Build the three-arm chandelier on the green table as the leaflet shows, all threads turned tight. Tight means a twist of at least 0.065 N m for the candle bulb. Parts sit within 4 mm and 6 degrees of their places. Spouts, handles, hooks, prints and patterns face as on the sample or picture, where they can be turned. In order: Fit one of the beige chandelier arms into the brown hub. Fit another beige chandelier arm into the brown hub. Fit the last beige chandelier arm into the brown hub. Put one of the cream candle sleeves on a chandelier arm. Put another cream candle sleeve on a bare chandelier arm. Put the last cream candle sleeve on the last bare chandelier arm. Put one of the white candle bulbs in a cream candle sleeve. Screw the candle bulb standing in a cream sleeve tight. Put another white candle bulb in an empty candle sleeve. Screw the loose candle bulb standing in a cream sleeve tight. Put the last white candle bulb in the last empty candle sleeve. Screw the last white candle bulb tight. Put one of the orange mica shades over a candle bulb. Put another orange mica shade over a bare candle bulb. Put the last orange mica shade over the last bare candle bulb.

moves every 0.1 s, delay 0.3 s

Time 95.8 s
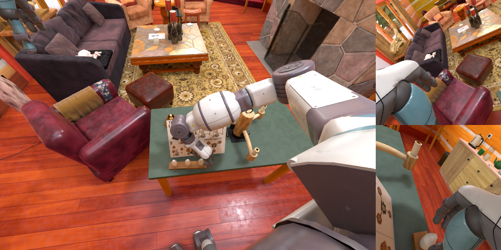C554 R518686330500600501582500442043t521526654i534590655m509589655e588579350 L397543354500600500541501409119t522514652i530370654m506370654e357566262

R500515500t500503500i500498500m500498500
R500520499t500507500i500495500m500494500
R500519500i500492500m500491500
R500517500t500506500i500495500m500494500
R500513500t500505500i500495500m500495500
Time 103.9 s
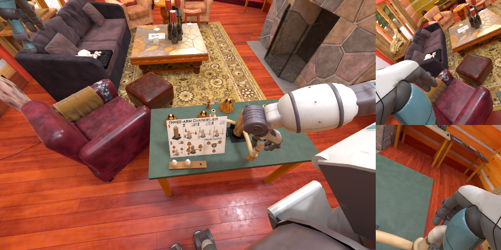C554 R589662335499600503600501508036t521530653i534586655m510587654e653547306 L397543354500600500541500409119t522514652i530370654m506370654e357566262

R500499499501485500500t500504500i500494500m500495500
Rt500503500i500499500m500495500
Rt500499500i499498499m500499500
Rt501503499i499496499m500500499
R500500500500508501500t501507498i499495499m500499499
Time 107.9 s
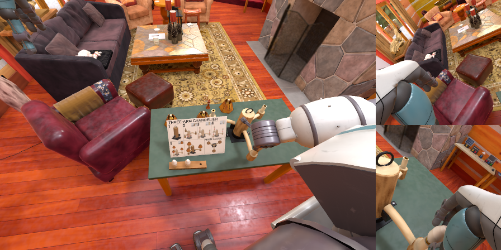C554 R589662335499600503584499554028t522533654i533582655m509582655e658545298 L397543354500600500541500409119t522514652i530370654m506370654e357566262

Rt500509497i499496498m500496498
Rt501511497i499494499
R500500500500502500500t501506498i499496499m500497499
R500500501500515501500
R500500501500530501500
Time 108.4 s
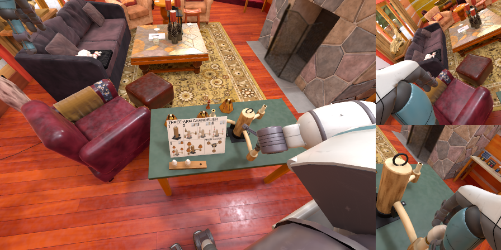C554 R589662334499600504580499560022t522537653i534580654m509579654e659544296 L397543354500600500541500409119t522514652i530370654m506370654e357566262

R499500501500543501500t500507499i500496499e481509533
R498500501499552501500t500509498m499497499
R499500502499559501500t501510498i499495499m499496499
R499500502499558501500
R499500501499556502500t502510498
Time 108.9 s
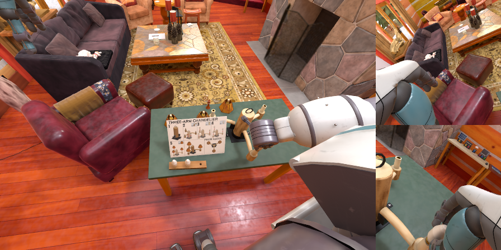C554 R589662335498600505598501519022t521537653i534580654m509578654e653548307 L397543354500600500541500409119t522514652i530370654m506370654e357566262

R500501501499557502500i500494499
R500501501499557502500
R500500501499556502500t501507498i500496499
R501500501499556502500t500503500i499499500m500499500
R501501501499555503500t500500499i499501500m500501500
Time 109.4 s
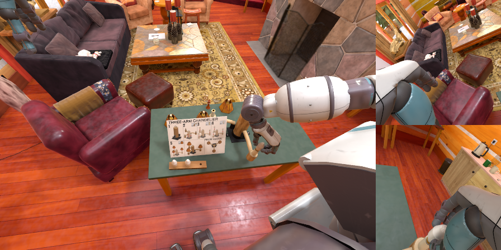C554 R589662335501600505563503422021t521537653i534580654m509578654e650548310 L397543354500600500541501409119t522514652i530370654m506370654e357566262

R501501501500549503500t500500499
R501501501500539502500t500499500i500501500m500501500
R501500501500522502500i500502500m500502500
R501500500500508501500t500497500i500504500m500504500
Rt500495500i500506500m500506500
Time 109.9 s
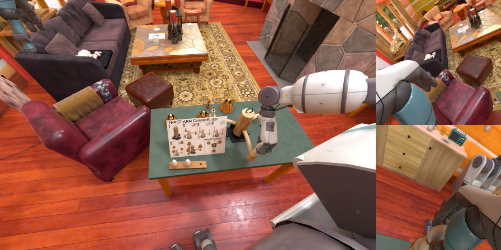C554 R589662336502600502473503404024t521536653i533581655m509579654e657544300 L397543354500600500541500409119t522514652i530370654m506370654e357566262

R500500500500498501500i500503500
R500500500500485500500
R500500500500470499500
R498500500500457499500e486506525
R498500500500448498500
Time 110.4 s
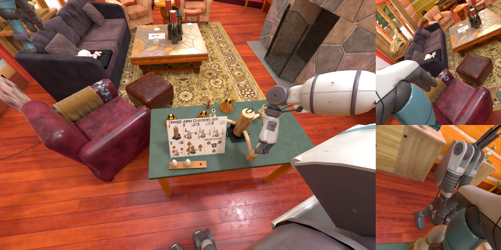C554 R589662335501600502462502408034t521531653i533586655m509585654e658543299 L397543354500600500541500409119t522514652i530370654m506370654e357566262

R498499500501439498500
R498499500500440497500
R499499499500443497500
R500499499501444497500
R500500498501444498500
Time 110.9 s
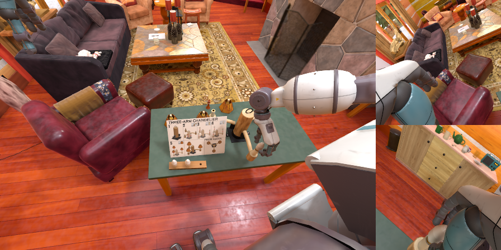C554 R589663335499600503539503408035t521530653i533586655m509586654e651547309 L397543354500600500541500409119t522514652i530370654m506370654e357566262

R500500498501444498500
R500500499501444498500
R500499499501445498500t500502500i500498500m500499500
R500499499501451498500t500505500i500495500m500495500
R501499499502461499500i500495500
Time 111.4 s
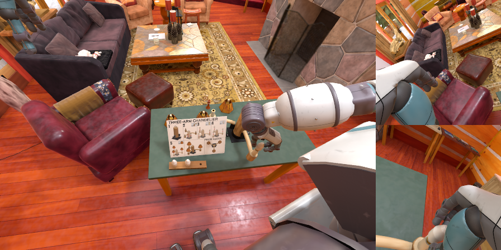C554 R589663335499600503599502487035t521530653i533586655m509586654e651549310 L397543354500600500541500409119t522514652i530370654m506370654e357566262

R501499499501478500500t500504500i500495500m500495500
R500499499501492500500t500503500i500495500m501495500
Rt500503500i500499500
Rt500501500i500498500m500500499
R500500500500503501500t501504499i500497499m499499499
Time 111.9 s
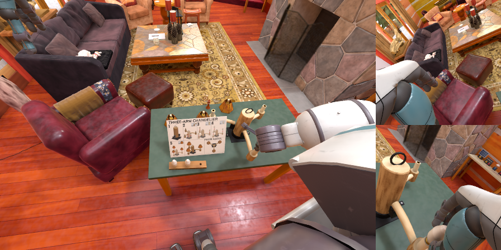C554 R589662335499600503580499560025t521535653i533581655m509580654e659545297 L397543354500600500541501409119t522514652i530370654m506370654e356566262

R500500500500515501500t501507498i499495498m499498499
R499501501500530501500
R498501501500543501500t501508498i499494499m500496499e481509534
R498500501500552501500t501509498
R499500502499558501500t501510498i499493499m500496499
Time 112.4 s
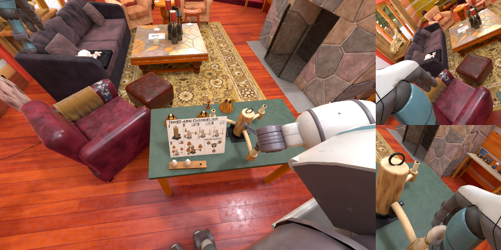C554 R589662335498600504588500548022t522536653i534580655m508578654e656547301 L397543354500600500541501409119t522514652i530370654m506370654e356566262

R499501502499557501500i499493498m500496499
R499501502499556502500
R500501501499557502500
R500501502499557502500
R500501502499556502500t501508498i499495499m500497499
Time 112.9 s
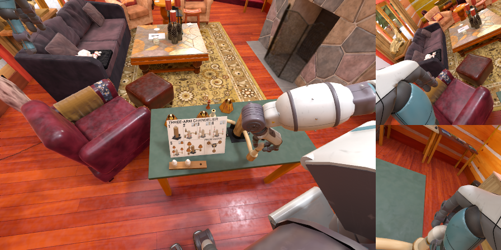C554 R589662335500600505593502464021t521537653i533579655m509578654e650549311 L397543354500600500541500409119t522514652i530370654m506370654e357566262

R501501502499556502500t500503500i500498500m500499500
R501501501500555503500t500499500i500501500m500501500
R501501501500548503500
R501501501500539502500t500499500i500501500m500501500
R501501501500523502500t500499500i500501500m500502500
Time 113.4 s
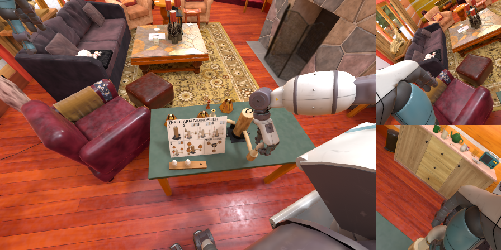C554 R589662335502600503506503400022t521536653i534580655m509578654e655546304 L397543354500600500541500409119t522514652i530370654m506370654e357566262

Rt500497500i500503500m500504500
Rt500494500i500507500m500507500
R500500501500497500500t501495500i500505500
R500500500500485500500t501498500
R500500500500470499500
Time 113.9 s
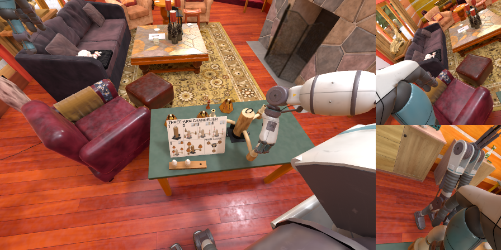C554 R589663336501600502461502408029t520533653i534582655m509582654e658543299 L397543354500600500541500409119t522514652i530370654m506370654e357566262

R499500499500457498500e486508524
R498500500500448498500
R498499501500444498500
R499500499500444497500e487506519
R499499499501444497500
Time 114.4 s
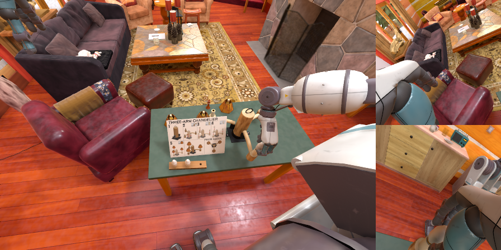C554 R589663335500600503499503400036t521530653i534586655m509586654e654546304 L397543354500600500541501409119t522514652i530370654m506370654e356566262

R499499499501444498500
R500500498500444497500
R500500499501444497500
R499499499501443498500
R500499498501445498500t500502500i500497499m500499500
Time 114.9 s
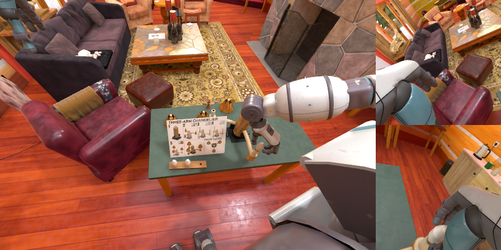C554 R589663335499600503590502457036t521530653i534586655m509586654e650549311 L397543354500600500541500409119t522514652i530370654m506370654e357566262

R501499498501452499500t500506500i500493499m500496500
R501499499501461499500t500505500i500494500
R500499499501477500500t500505500i500496500m500496500
Rt500499500i500496500m500496500
Ri500499500m500496500
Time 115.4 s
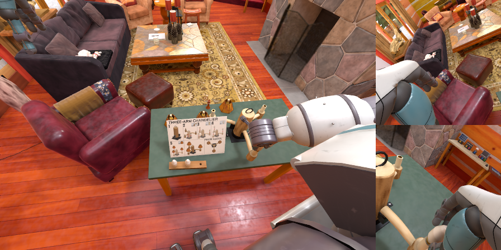C554 R589663335499600503587499549029t521533653i534582654m509584654e658546299 L397543354500600500541500409119t522514652i530370654m506370654e357566262

Rt500502500i499498500m501500500
R500500500501502500500t500507499i499497499m500500499
R500500500501515501500t501510498i499495499m500498499
R500500500500530501500t500504499i500497499m500499500
R499501501499543501500t500505499i499495499m500498500e481509533
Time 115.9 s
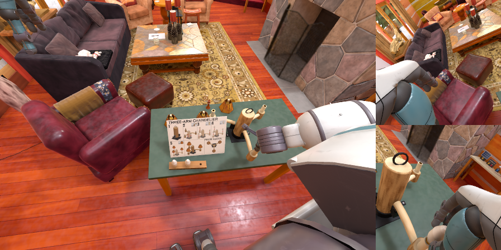C554 R589662335499600504580499560025t521535653i534580655m509580654e659545296 L397544354500600500541500409119t522514652i530370654m506370654e357566262

R498501502499551501500t500506499
R498500502499557501500t501508498i499494498m500498499
R499501501499557501500t502509498m500497499
R500501501499556502500t502510498
R500501501499556502500t502511497i499493498
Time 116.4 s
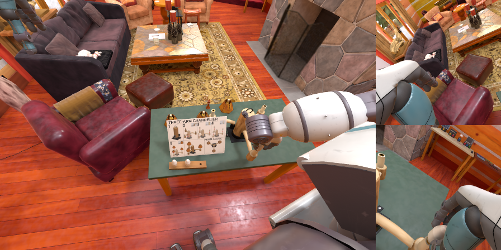C554 R589663335499600505600501495023t520536653i534580655m509579654e651549310 L397544354500600500541500409119t522514652i530370654m506370654e357566262

R500501501499556502500e503493497
R500501501499556502500t502508498i499495499
R501500502499556502500t500503500i500498500m500499500
R502501501500555503500t500499500i500501500m500501500
R502501501500548503500
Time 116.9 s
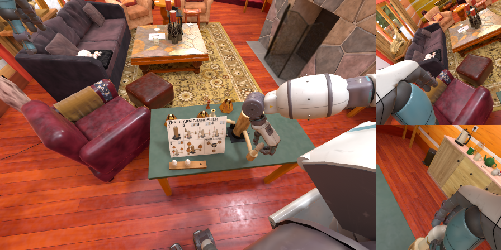C554 R589663335501600504546503411022t521537653i534580654m509579654e651547310 L397543354500600500541500409119t522514652i530370654m506370654e357566262

R502501500500538502500t500499500m500501500
R501501501500522502500t500499500i500501500m500502500
Rt500497500i500503500m500504500
Rt500494500i500505500m500506500
R500500500500498500500t500495500
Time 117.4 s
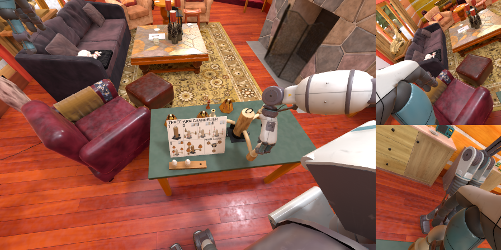C554 R589663336502600502463503407025t521535653i534581655m509580654e657544299 L397543354500600500541501409119t522514652i530370654m506370654e357566262

R500500500500486500500t501498500
R499500499501470499500
R498500499500456499500
R498500500500448498500m500500501
R499500501500445497500e485506524
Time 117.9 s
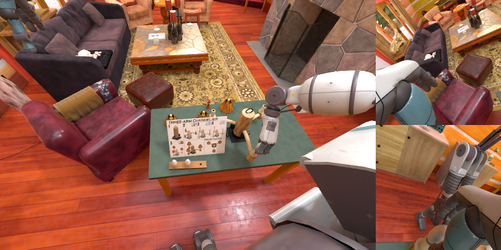C554 R589663336500600502469502405036t521530653i534586655m509586654e657544300 L397543354500600500541500409119t522514652i530370654m506370654e357566262

R499499499500444497500
R499499500501443498500
R500499499501443498500
R500500498501444497500
R500500498501444497500
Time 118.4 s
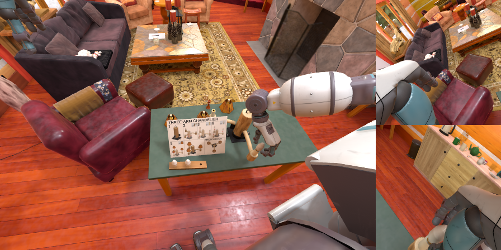C554 R589663335500600503565503424036t521530653i534586655m509586655e650548311 L397543354500600500541500409119t522514652i530370654m506370654e357566262

R500500499501444498500
R501499499501445498500t500502500i499498500m500497500
R500499499501451498500t500505500i499495500m500494500
R500499498501461499500i500495500m500494500
R500499499501477500500t500504500i500495500m500494500
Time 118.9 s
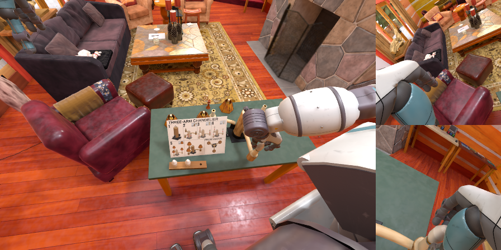C554 R589663335499600503598501518036t521530653i534586655m509586655e654548304 L397543354500600500541500409119t522514652i530370654m506370654e357566262

Rt500504500i500495500
Ri500499500
Rt500502499i500498499m500498499
Rt501506498i499496498m500496498
Rt501509498i499494499m500495498
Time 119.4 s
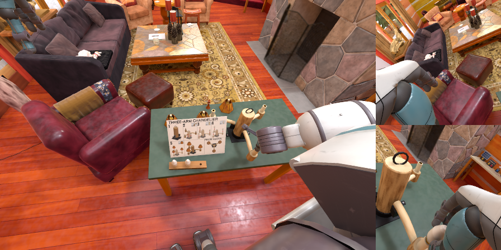C554 R589662335499600504580499560024t521535653i534580655m509578655e659545296 L397543354500600500541501409119t522514652i530370654m506370654e357566262

Rt501507498i499496499m500497498
R500500500500508500500m500497499
R500500500500522501500
R499500501500537501500t501508499i500495499m500496499
R498500501500548501500t501509498e479508535
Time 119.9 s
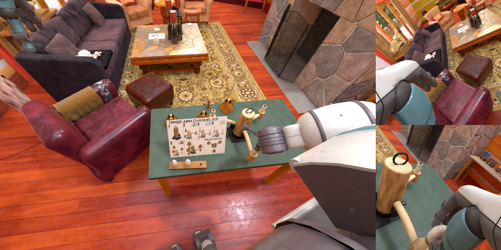C554 R589662334498600504581499559022t521536653i533580655m509577654e658545297 L397543354500600500541501409119t522514652i530370654m506370654e357566262

R498500502499554501500t501510498
R499500502499556501500t502511497i499494498m499495498
R500502501499557501500
R500501501499556502500
R500500502499556502500
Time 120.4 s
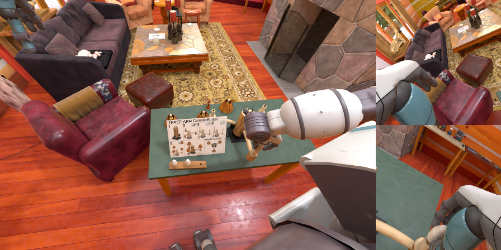C554 R589663335499600505599502484022t521536653i534579655m509577654e650549311 L397543354500600500541501409119t522514652i530370654m506370654e357566262

R500501502499556502500
R500501501499556502500t501505499i499497499m500498499
R501501501500557503500t500499500i500499500m500499500
R502500501500552503500i500501500m500501500
R502500501500544503500t500499500m500501500
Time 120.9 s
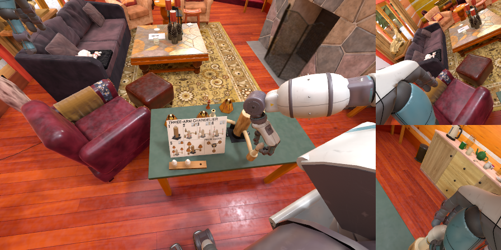C554 R589663335502600504537503407021t521537653i534580654m509577654e652548309 L397543354500600500541501409119t522514652i530370654m506370654e357566262

R501501501500531502500i500501500m500502500
R501501501500515501500t500499500i500501500
Rt500495500i500505500m500505500
Rt500494500m500507500
R500500500500491501500t500497500
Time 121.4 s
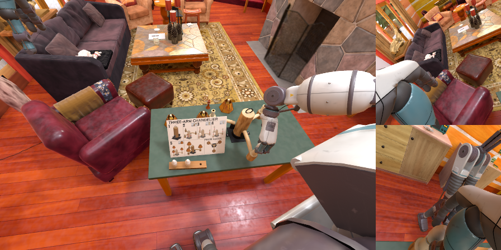C554 R589663336502600502461503408025t521534653i534581654m509579654e657544299 L397543354500600500541501409119t522514652i530370654m506370654e357566262

R500500499500477500500
R499500499500463499500
R499500500500452498500e484508526
R498499500500446498500
R498499501501443497500
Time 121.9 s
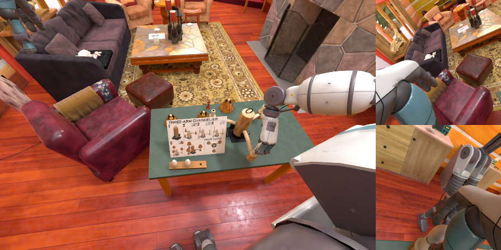C554 R589663336500600503482503402036t521530653i534586654m509586654e655546303 L397543354500600500541501409119t522514652i530370654m506370654e356566262

R499500499500443497500
R500500498500443497500e493504510
R500499498501443497500
R500499499501444498500
R500500498501444498500
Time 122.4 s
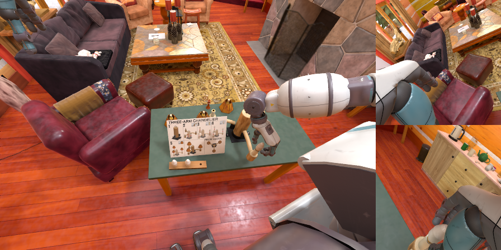C554 R589663335500600503573502432036t521530653i534586654m509586654e649549312 L397543354500600500541500409119t522514652i530370654m506370654e357566262

R500500499501444498500
R501499498501448498500t500503500i500497500m500497500
R501499499501456499500t500504500i500495500m500495500
R500499499501469500500t500504500
R500499499501485500500t500503500i500495500m500495500
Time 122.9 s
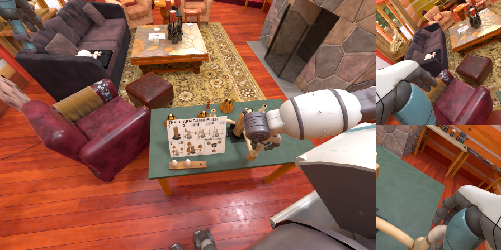C554 R589663335499600503596500528035t521530653i534586654m509586654e655547303 L397543354500600500541500409119t522514652i530370654m506370654e357566262

Rt500503500i500496500m500496500
Ri499500500
Rt500499500i499499500m501500500
Rt501503499i499497499m500499499
R500500500501503500500t501507499i500494499m500497499
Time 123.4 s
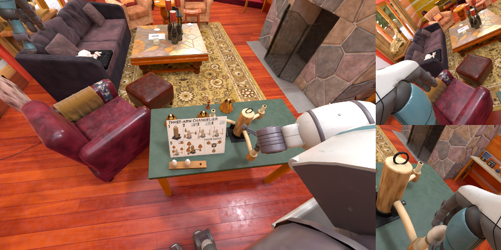C554 R589663335499600503580499561024t521535653i534580655m509579654e659545297 L397543354500600500541500409119t522514652i530370654m506370654e357566262

R500501500500515501500t501507499
R499501501500530501500m500496499
R498501501500543501500t501508499i499495499m500496499e481510533
R499501501499552501500t501509498i499494499m500496499
R499501502499555501500t501510497i499494498m500495498
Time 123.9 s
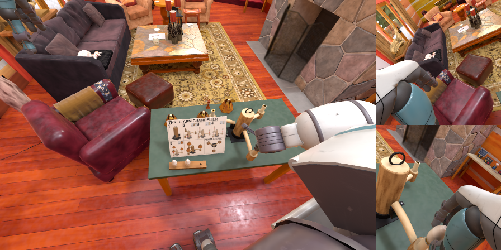C554 R589663335498600504588500548022t521536653i534579655m509578654e656547302 L397543354500600500541501409119t522514652i530370654m506370654e357566262

R499501501499556501500t502510497i499494498e487502519
R499501501499556502500
R499501502499556502500
R500501502499557502500
R500501502499557502500t502508499i499495499m500497499
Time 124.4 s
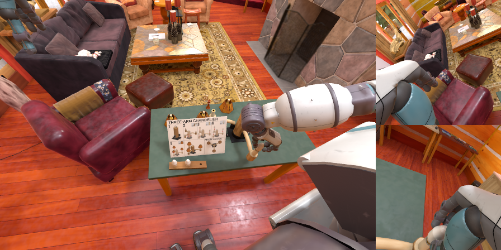C554 R589663335500600505589502455021t520536653i534578655m509577654e649549312 L397543354500600500541500409119t522514652i530370654m506370654e357566262

R501501502499556502500t501503500i500499500m500499500
R501501501500555503500t501500500i500501500m500499500
R501502501500549503500t503499500m500499499
R501501502500539502500t504499500i500502500m500500499
R501500501500522502500t502499500i500502500
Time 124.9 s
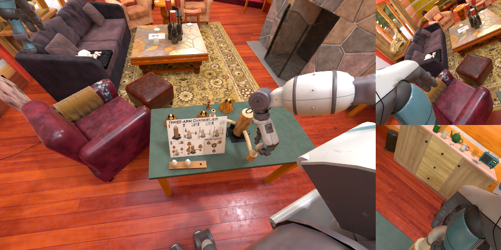C554 R589663335502600503507503400022t517536653i534577654m510580655e654546305 L397543354500600500541500409119t522514652i530370654m506370654e357566262

Rt501497500i500504500m500502500
R500500501500502501500t501494500i500506500m499506500
Rt501495500m499506500
R500500500500500500500t501498500
Ri499501500m500501500
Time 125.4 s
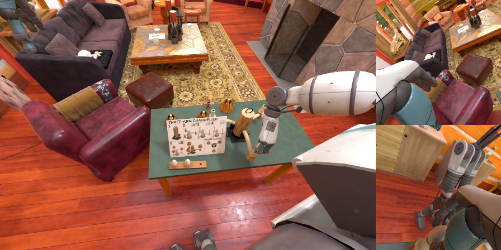C554 R589663336501600502461502408029t520533653i534582655m510581654e657544299 L397543354500600500541501409119t522514652i530370654m506370654e357566262

hold
R500500500500497500500
R500500500500485500500
R499501500500470499500
R498501499500457498500
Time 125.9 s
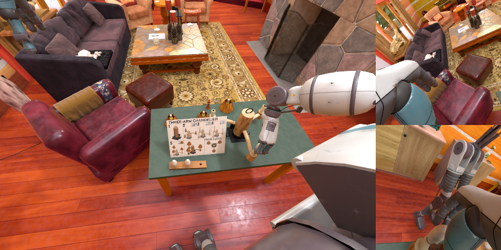C554 R589663336501600502462502408036t521529653i533586655m509586654e657544299 L397543354500600500541501409119t522514652i530370654m506370654e357566262

R499500499500448498500e484506526
R499499499500444498500
R499498500501439497500
R499499499501441497500
R500500499500444497500
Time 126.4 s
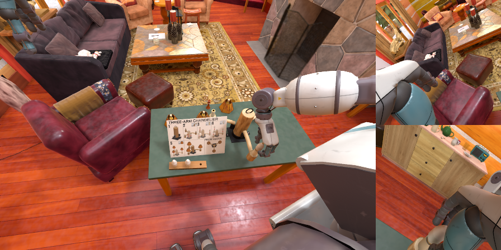C554 R589664335500600503525503403036t521530653i533586655m509586654e653547307 L397543354500600500541500409119t522514652i530370654m506370654e357566262

R500500499500444497500
R500500498501444498500
R500500498501444498500
R501499498501445498500i500498500m500499500
R501499498501451499500t500504500i500495500m500496500
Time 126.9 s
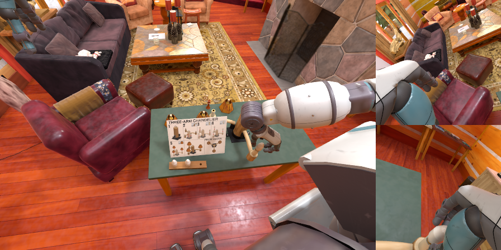C554 R589663335499600503599501487036t521530653i533586655m509586654e651549310 L397543354500600500541500409119t522514652i530370654m506370654e357566262

R501499499501461499500t500508500m500496500
R500500499501478499500t500504500i500495500m500496500
R500500500501492500500t500503500i500495500m500496500
Rt500497500i500499500m500496500
Rt501500500i500499499m500501500
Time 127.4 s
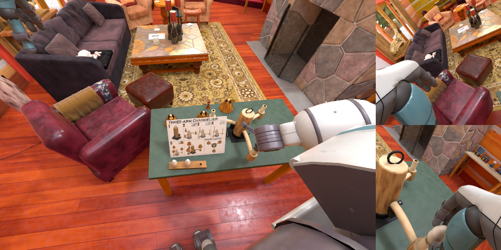C554 R589663335499600503581499559027t521535653i533581655m509582654e658545298 L397543354500600501541501409119t522514652i530370654m506370654e356566262

Rt501505499i500498499m500500499
Rt501508499i500496499m500499499
R500500500500508501500
R499500500500522501500t500507499i499495499m500497500
R499501501500537501500i499494499
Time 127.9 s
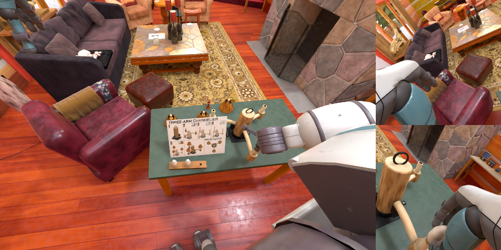C554 R589663335499600504580499560024t522536653i534580654m509580654e659545297 L397543354500600500541500409119t522514652i530370654m506370654e357566262

R499501501500548501500t502508498i499493498m500496499e479507535
R499501500499555501500t505509498m500495498
R499500500499560501500t507509498i499496499
R500500498500483499500t512509499m499493498
Ri499500500m499491497
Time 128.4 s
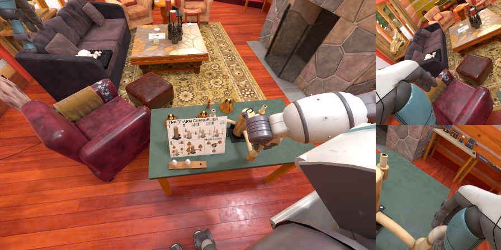C554 R589663335498600506600502497020t514538652i534576654m509581654e651548309 L397543354500600500541500409119t522514652i530370654m506370654e357566262

R500498496t507509498i499500500
Rt500509498m500494498
Rt497508498i498496499
R499500499499504500500
R499500498498517500500
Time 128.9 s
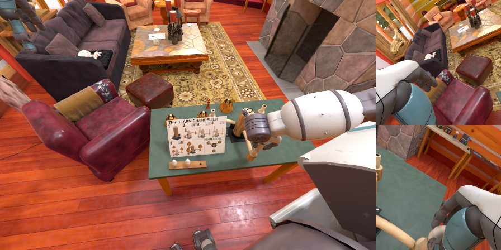C554 R589663336498600506599501512020t526538653i534577654m509580654e652548308 L397543354500600501541501409119t522514652i530370654m506370654e356566263

R500501498498531501500
R500501498498542501500
R500500500500500500500
hold
Rt506509498i500498499m500493497
